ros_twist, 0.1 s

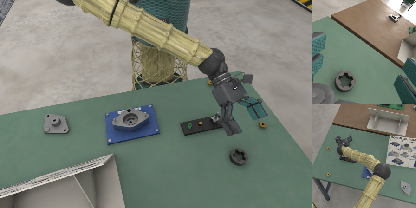R 892 168 172, 83 35 -43, 45 -88 15, 112. Camera 1170 -133 664, -63 5 -78, 11 99 -2

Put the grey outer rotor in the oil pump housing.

twist: {linear: {x: -0.001, y: -0.012, z: -0.078}, angular: {x: 0.24, y: 0.35, z: -0.44}}
gripper: {position: 0.112}
